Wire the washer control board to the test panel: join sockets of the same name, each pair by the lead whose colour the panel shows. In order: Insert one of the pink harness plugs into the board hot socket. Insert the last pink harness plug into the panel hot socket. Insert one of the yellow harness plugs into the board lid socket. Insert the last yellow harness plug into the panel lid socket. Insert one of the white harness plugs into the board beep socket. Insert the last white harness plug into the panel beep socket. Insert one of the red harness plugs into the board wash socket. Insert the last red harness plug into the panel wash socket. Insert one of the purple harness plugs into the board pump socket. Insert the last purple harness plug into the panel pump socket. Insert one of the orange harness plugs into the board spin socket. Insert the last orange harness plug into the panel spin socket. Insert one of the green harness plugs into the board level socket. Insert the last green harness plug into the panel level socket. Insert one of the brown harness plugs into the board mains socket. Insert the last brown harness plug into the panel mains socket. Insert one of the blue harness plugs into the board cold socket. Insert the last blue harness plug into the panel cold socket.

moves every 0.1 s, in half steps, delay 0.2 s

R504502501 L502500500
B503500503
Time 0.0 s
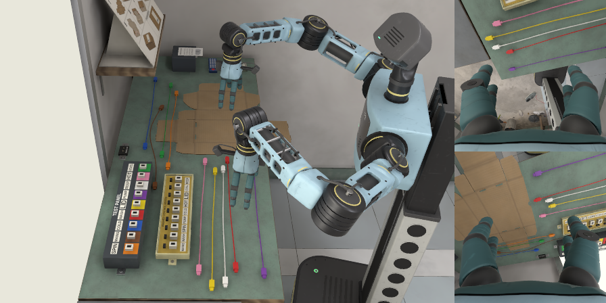C539 R509724598500600500478500402112t519434631i519566631m481566631r481434631e577681632 L519728491500600500522500598112t519566631i519434631m481434631r481566631e567687432

B512501510
L502502502 B523503521
B534505530
B542507537
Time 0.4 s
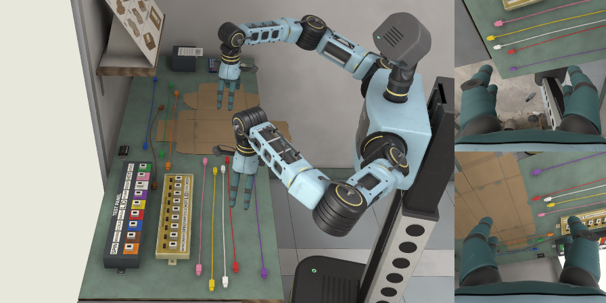C539 R504723595500600500481500402112t519434631i519566631m481566631r481434631e570681630 L517728489499600500519500598112t519566631i519434631m481434631r481566631e565686431

B547508542
B548508544
L507500498 B546507542
B542506538
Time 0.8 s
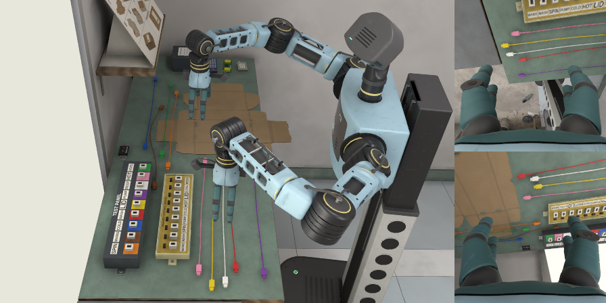C539 R477724579501600500493500400112t519434631i519566631m481566631r481434631e540681622 L503729475500600500507500600112t519566631i519434631m481434631r481566631e559687424

R507498503 B535505531
B525504523
B514502513
hold
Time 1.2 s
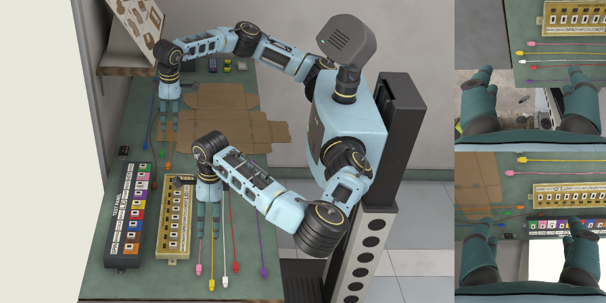C539 R459724564501600500502500400112t519434631i519566631m481566631r481434631e517681614 L494729463500600500497500600112t519566631i519434631m481434631r481566631e556687417

hold
hold
hold
hold
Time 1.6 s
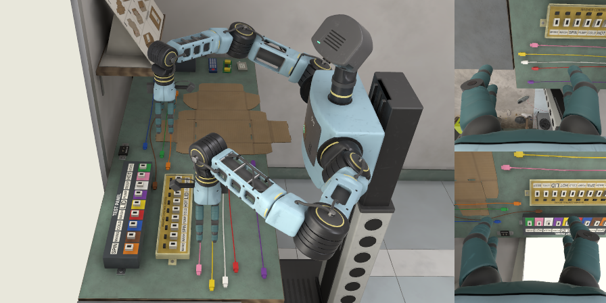C539 R459723563500600500503500400112t519434631i519566631m481566631r481434631e516681613 L495728462499600500497500600112t519566631i519434631m481434631r481566631e555687417

hold
hold
hold
E498500
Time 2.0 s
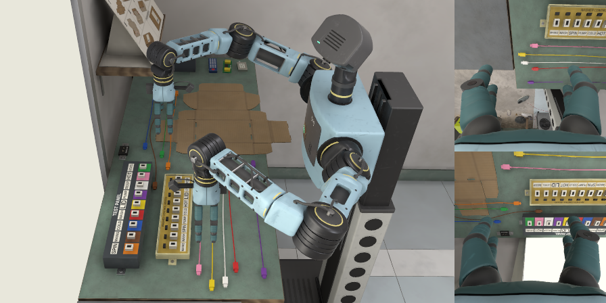C539 R458724563500600500503500400112t519434631i519566631m481566631r481434631e516681613 L494729462500600500497500600112t519566631i519434631m481434631r481566631e555687417

E481502
E451505
E419508
E399509
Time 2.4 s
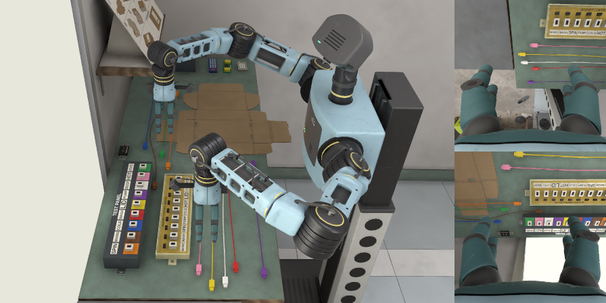C539 R458724563500600500503500400112t519434631i519566631m481566631r481434631e516681613 L494728462500600500497500600112t519566631i519434631m481434631r481566631e555687417

E400509
E422507
hold
hold
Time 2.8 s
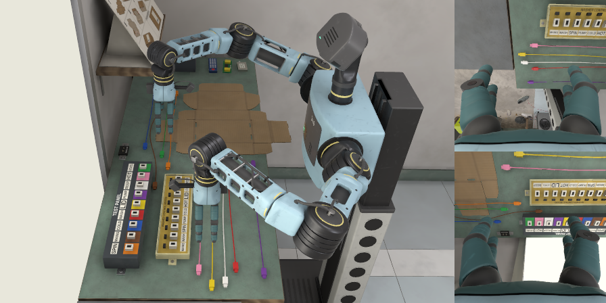C539 R458724563500600500503500400112t519434631i519566631m481566631r481434631e516681613 L494728462500600500497500600112t519566631i519434631m481434631r481566631e555687417

hold
hold
hold
hold
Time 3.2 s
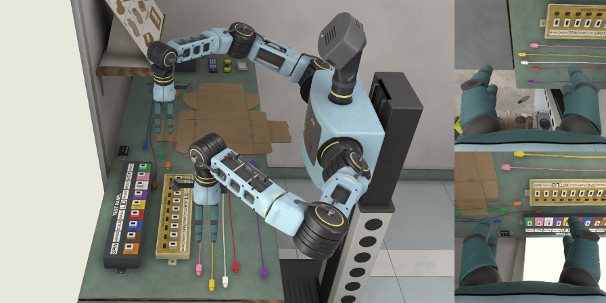C539 R458724563500600500503500400112t519434631i519566631m481566631r481434631e516681613 L494728462500600500497500600112t519566631i519434631m481434631r481566631e555687417

hold
R533532467467480491500t500511500i500490500m500490500r500510500 L497502506500512500500t500489500i500511500m500511500r500489500
R565558436434462482500t500512500i500488500m500488500r500512500 L491504511500528500500t500488500i500512500m500512500r500488500
R589560418408452480500t500511500i500489500m500489500r500511500 L480506522500556500500t500489500i500511500m500511500r500489500
R596538421396454483500t500509499i500490499m500490499r500510499 L471506531500580500500t500491499i500510499m500510499r500489499
R595502434393462491500t500504501i500494501m500494501r500506501 L463508537500600500500t500491501i500513502m500513502r500487502
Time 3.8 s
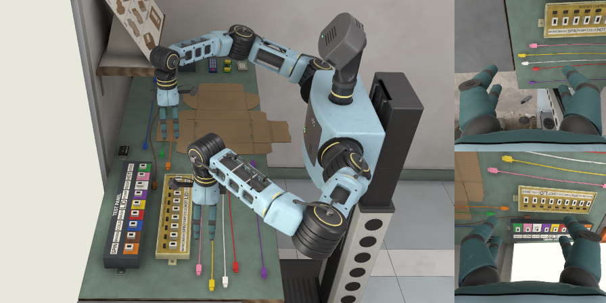C539 R466730554509597476517475405093t519446631i519555632m481555632r481445632e516688620 L493729463500600500509500600094t519555631i519445631m481445631r481555631e553686418

R590472450392470499500t500517500i500474500m500474500r500526500 L457510540500612502500t500497500i500503500m500503500r500497500e451488532
R581442467392480509500t500504500i500494500m500494500r500506500 L455510542500618502500t500490500i500515500m500515500r500486500
R571422486395490515500t500517499i500476498m500476498r500524498 L455510542500620502500t500479498i500531496m500531496r500469496
R560404503399502521500t500493500i500510499m500510499r500490499 L456510544500620502500t500495500i500507500m500507500r500493500
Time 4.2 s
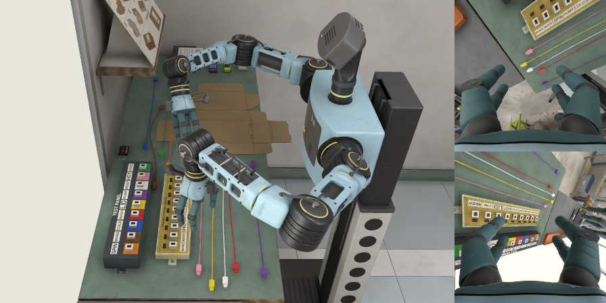C539 R480728543520568430532428439064t519458632i519539632m481539632r481461632e523703636 L486730469500600500562500579077t519547632i519454632m481454632r481546632e546685422

R550394516404512526500t500493499 L455510542500622502500t500509500i500489499m500489499r500511499
R537386529412522530500 L453510542500622502500t500514500e450498545
R525384536418532531500t500496499i500507499m500507499r500493499 L453510542500622502500e452498546
R510386543426542531500 L453510542500622500500e454498548
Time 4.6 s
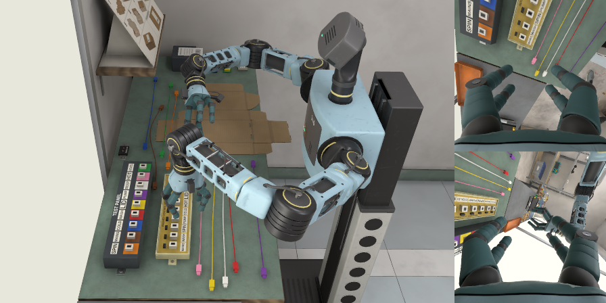C539 R488711544511526404542411481076t519453631i519546632m481546632r481454632e536712649 L479731476500600500597500524071t519545631i519458632m481458632r481542632e538685428

R494392549434550530500 L455510542500622500500e456502548
R473404557444560525500 L455510542500622502500e454506550
R453418562454568520500 L455512540500622502500e458508550
R432440572465576511500 L453510540500622502500e460508552
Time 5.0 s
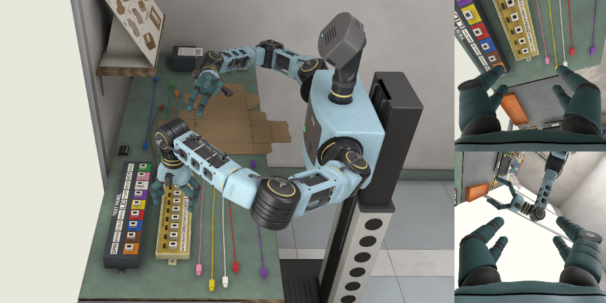C539 R487692551485489402554416501080t519452631i519548631m481548631r481452631e549716656 L471733483501600500591499458079t519548631i519453631m481453631r481548631e531685436

R413462582474582504500 L455510540500622502500e459510556
R394490592485586493500 L455510540500618502500e465508555
R380516601494586482500 L461510538500610500500e469506555
R373550605503584470500 L468508529500588500500
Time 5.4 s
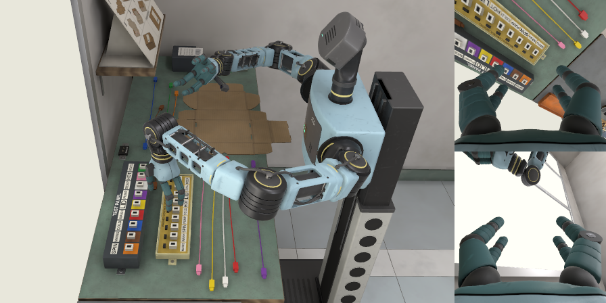C539 R474684563448473419556418491080t519452631i519548631m481548631r481452631e556719659 L463734489500600500546500411079t519548631i519453631m481452631r481548631e525687444

R373578607510580457500 L478506522500566500500
R380610599519570446500 L487504511500540502500
R391636582526558435500
R408658552534542425500
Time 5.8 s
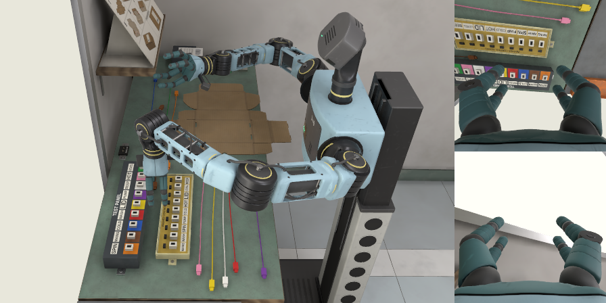C539 R452694580415489448531410469080t519452631i519548631m481548631r481452631e555713659 L459735494501600500506500400079t519548631i519453631m481452631r481548631e522688450

R427668520537524418500
R450668482541504416500
R473660448541488416500
R497640418543472418500
